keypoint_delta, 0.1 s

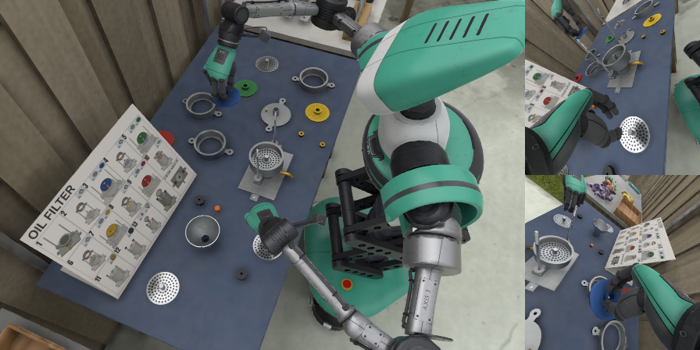R -111 838 801, 1 100 0, -47 1 -88, 16, tips 16 32 124, 23 62 124, 7 64 125, -10 42 56, -22 42 51. L 10 935 407, 0 100 1, 34 1 -94, 24, tips 15 -27 124, 24 -66 125, 6 -66 126, -10 -40 66, -21 -39 60. Base. Camera 1810, 0 85 52, 100 1 0

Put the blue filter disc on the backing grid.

R531482452492501486511501509t500519494i499493498m499488496r500500500l500500500 L502534489497500501502501494t500500500i500501500m500500500r500500499l500500500 B500500500
